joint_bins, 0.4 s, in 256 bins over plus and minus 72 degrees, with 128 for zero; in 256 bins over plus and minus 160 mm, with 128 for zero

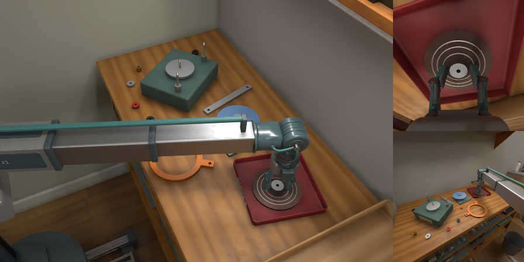R joints 24 91 225 225 0 -91 -88, 883 -366 29, 0 0 -100, 90 -44 0, 51. Torso joints 614. Base. Camera 419 -774 916, 28 60 -75, 90 -44 -1

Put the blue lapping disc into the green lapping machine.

128 130 128 128 128 126 129 145 128 128 128 128
